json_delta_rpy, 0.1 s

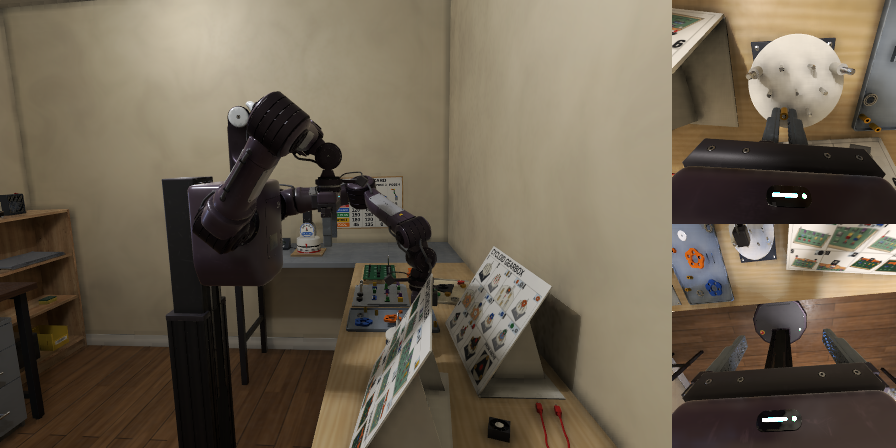R 301 -63 352, 0 0 -100, 0 -100 0, 110. L 539 -3 73, 0 0 -100, 14 99 0, 11. Base. Camera 430 -1085 545, -11 98 -15, 99 11 -3

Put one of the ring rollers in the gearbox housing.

{"left": {"rotation": {"roll": 0.1, "pitch": 0.1, "yaw": 0.0}, "grip": 0.23}}
